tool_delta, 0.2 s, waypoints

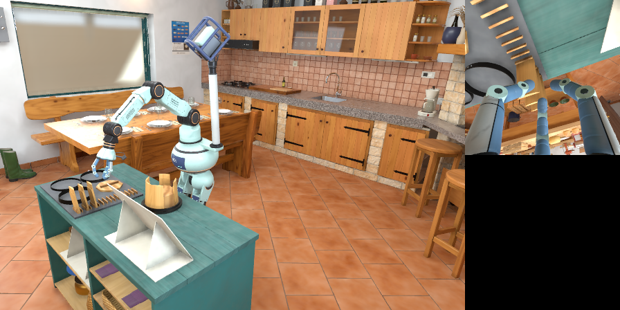R -665 702 1577, -20 93 -29, -2 -30 -95, 31, tips 0 -23 147, 20 11 147, -20 12 146. Base. Camera 897, 1 34 94, 100 -3 0

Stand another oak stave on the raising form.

R465501511502497541501t500500500i500500500m500500500 B500500500
